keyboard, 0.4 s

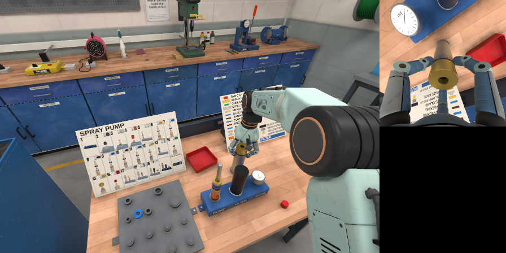R 223 542 504, 0 100 1, -76 -1 65, 43, tips 0 -29 146, 26 17 146, -25 14 146. Base. Camera 670, 0 62 78, 100 0 0

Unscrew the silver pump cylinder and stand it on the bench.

> z22 thumb 0 -10 1 index 7 3 0 middle -11 7 1
